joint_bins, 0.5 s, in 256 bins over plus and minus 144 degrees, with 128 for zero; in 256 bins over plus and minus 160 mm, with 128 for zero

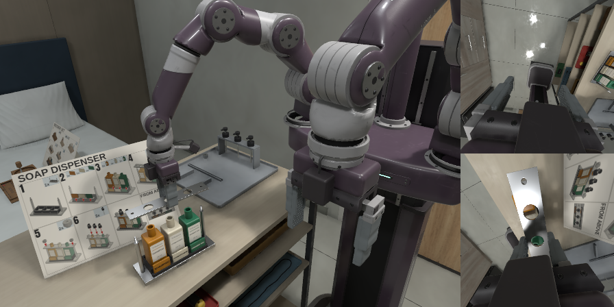R joints 24 35 27 87 -1 32 -14, 441 -360 200, -1 0 -100, -16 -99 0, 42. L joints -9 24 4 97 0 55 9, 468 122 383, 0 0 -100, 0 -100 0, 94. Torso joints 841. Base. Camera 795 290 692, -60 -66 -45, -73 69 -4

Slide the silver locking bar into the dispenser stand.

126 132 129 125 128 126 127 86 128 128 128 128 128 128 128 255 128 128 128 128
